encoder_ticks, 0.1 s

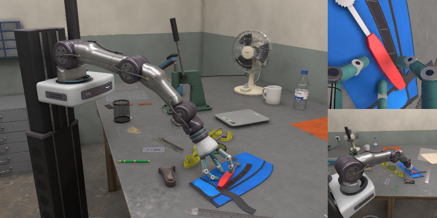R joints 2 90 41 12 61, 683 -21 883, 60 -2 -80, 36 -89 29, 43, tips 0 -28 123, 24 14 123, -24 14 123. Torso joints 773. Camera 911 -846 1386, -44 84 -32, 88 47 -1
2072,3077,2514,2181,2741,43,0,-28,123,24,14,123,-24,14,123,773

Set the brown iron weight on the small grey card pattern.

2072,3038,2566,2168,2741,44,0,-29,123,25,14,123,-25,14,123,773
